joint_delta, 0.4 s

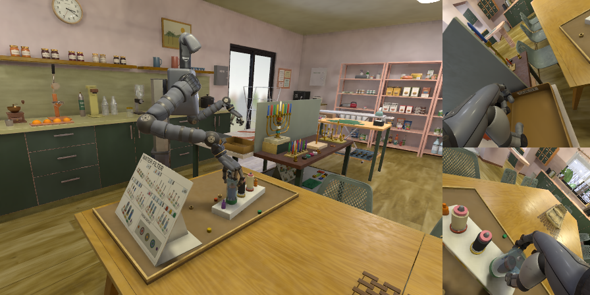R joints -51 35 39 115 36 -48 26, 265 -550 912, 0 0 -100, 85 -53 0, 49, tips 15 15 124, 24 79 125, 7 79 125, -10 40 66, -22 39 59. L joints 4 32 11 117 51 -88 -21, 460 319 1018, 0 0 -100, -86 51 0, 28, tips 16 -17 107, 16 -77 108, 6 -44 74, -10 -41 66, -21 -39 59. Torso joints 838. Base. Camera 55 -1550 1361, 14 95 -27, 99 -14 3

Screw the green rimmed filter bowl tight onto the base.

R666382466540230249762482t502519497i499490499m499490498r500500496l501500497 L499499499499499502499499t500500500i500501500m500500500r500500499l500500500 T501
